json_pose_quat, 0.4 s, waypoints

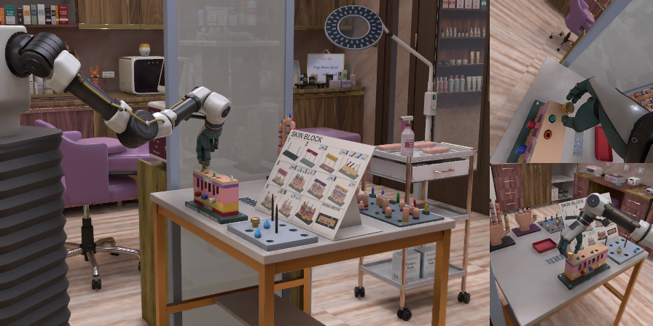R 553 -386 160, 0 0 -100, 72 70 0, 34, tips 15 23 124, 23 71 126, 7 71 125, -10 40 66, -22 39 60. Base. Camera -1438 -1453 588, 89 41 -19, 42 -91 0
{"arm": {"position": [0.553, -0.386, 0.160], "rotation": [0.001, -0.389, -0.921, 0.002], "gripper": 0.034, "thumb": [0.015, 0.023, 0.124], "index": [0.023, 0.071, 0.126], "middle": [0.007, 0.071, 0.125], "ring": [-0.010, 0.040, 0.066], "little": [-0.022, 0.039, 0.060]}, "base": [0.000, 0.000, 0.000]}

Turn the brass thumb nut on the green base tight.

{"arm": {"position": [0.554, -0.386, 0.161], "rotation": [0.001, -0.217, -0.976, -0.001], "gripper": 0.017, "thumb": [0.015, 0.028, 0.125], "index": [0.024, 0.059, 0.125], "middle": [0.007, 0.062, 0.125], "little": [-0.021, 0.039, 0.060]}, "base": [0.000, 0.000, -0.001]}
